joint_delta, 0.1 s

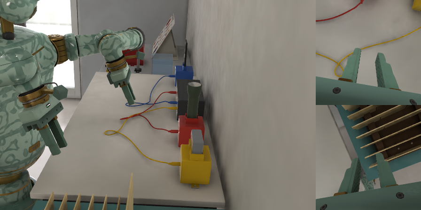R joints 141 64 -109 129 -114 95 -155, 455 -258 214, 38 6 -92, 16 -99 0, 27. L joints 108 41 -80 128 129 -131 152, 453 168 178, 35 12 -93, 34 -94 1, 27. Torso joints 259. Base. Camera 950 -910 683, -32 86 -40, 93 36 4

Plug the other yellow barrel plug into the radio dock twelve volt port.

R501499500500500501500500 L499612514573513508458500 B500500500
